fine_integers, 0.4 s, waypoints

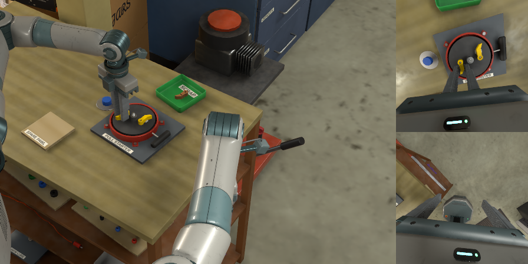R 603 11 262, 0 0 -100, 0 -100 0, 128. L 397 570 58, 0 0 -100, 60 -80 0, 21. Base. Camera 436 -829 1382, 10 70 -71, 99 -13 1
60250,1145,26162,31392,-5,-33,12800,39657,57019,5767,29797,9879,-11,2087,0,0,0

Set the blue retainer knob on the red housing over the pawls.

60235,1120,26177,31395,-4,-39,12800,39497,57584,8255,29523,10656,-25,2087,2,6,-1
